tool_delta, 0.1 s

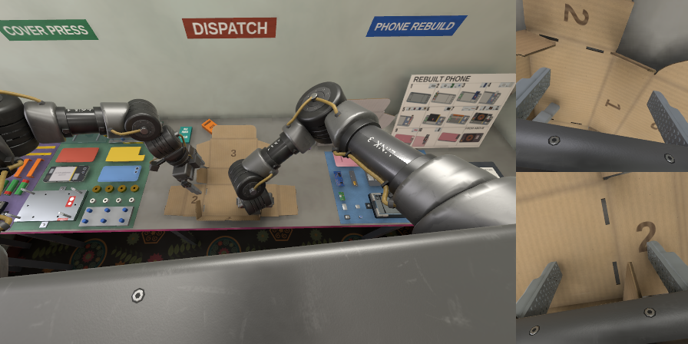R -11 708 274, -1 95 31, 100 0 3, 97. L -212 631 343, 22 98 1, -4 0 100, 110. Base. Head -6 60. Camera 732, 0 87 50, 100 0 0

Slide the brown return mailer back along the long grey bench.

R498500509500500500500 L501500500 B500500500
